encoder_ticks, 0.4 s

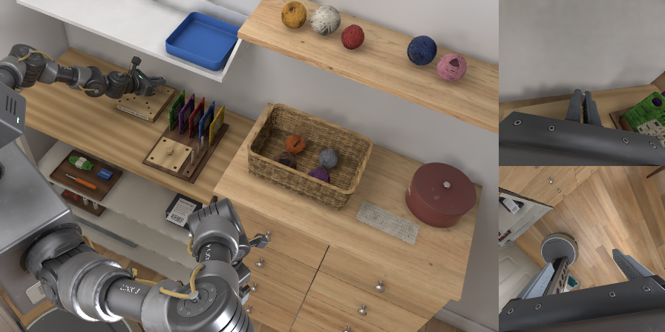R joints -13 127 16 140 -61 22 156, 327 -414 338, 0 0 -100, 0 -100 0, 110. L joints 63 42 -102 62 10 -20 -85, 772 419 89, 90 0 -43, 0 -100 0, 7. Torso joints 853. Base. Camera -31 -734 1415, 47 39 -79, 72 -68 9
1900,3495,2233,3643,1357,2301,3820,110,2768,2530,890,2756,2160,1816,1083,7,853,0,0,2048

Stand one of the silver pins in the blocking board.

1900,3496,2233,3642,1357,2301,3820,110,2772,2532,891,2759,2147,1816,1086,22,853,0,0,2048
